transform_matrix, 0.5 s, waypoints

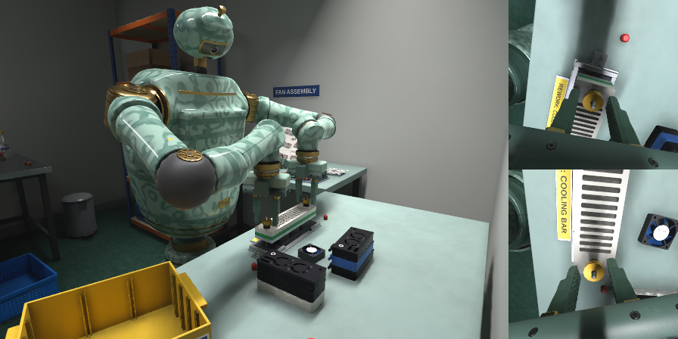R 339 -68 889, 0 1 -100, 99 16 0, 37. L 370 133 889, 1 -1 -100, 100 -8 1, 37. Base. Camera 671 -682 1179, -50 84 -22, 86 51 -1
right matrix: -0.163 0.987 -0.005 0.339 0.987 0.163 0.006 -0.068 0.006 -0.004 -1.000 0.889; gripper: 0.037
left matrix: 0.079 0.997 0.007 0.370 0.997 -0.079 -0.010 0.133 -0.009 0.008 -1.000 0.889; gripper: 0.037
base: 0.000 0.000 0.000

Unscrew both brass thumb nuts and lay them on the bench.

right matrix: -0.290 0.957 -0.005 0.339 0.957 0.290 0.004 -0.067 0.006 -0.004 -1.000 0.889; gripper: 0.012
left matrix: -0.041 0.999 0.005 0.370 0.999 0.041 -0.008 0.133 -0.008 0.005 -1.000 0.889; gripper: 0.012
